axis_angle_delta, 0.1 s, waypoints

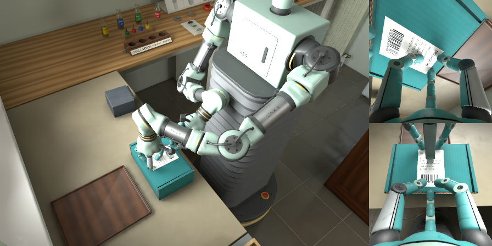R 431 2 113, 74 -2 -67, -35 -86 -37, 20, tips 0 -18 147, 15 9 146, -15 9 146. L 545 1 98, 1 0 -100, 50 86 1, 34, tips 0 24 146, 22 -12 147, -24 -12 146. Base. Camera 789 549 989, -39 -54 -75, -83 56 2

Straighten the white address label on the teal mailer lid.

right position: 0.1 -0.6 0.0; rotation: -0.47 0.88 0.07 0.1; gripper: 2.4; thumb: 0.0 -0.3 -0.1; index: 0.3 0.2 0.0; middle: -0.3 0.2 0.0
left position: 0.0 0.2 -0.8; rotation: 0.48 0.83 0.29 0.8; gripper: 4.6; thumb: 0.0 0.8 0.2; index: 0.2 -0.1 0.0; middle: -0.5 -0.4 0.3
base: 0.0 0.0 0.1
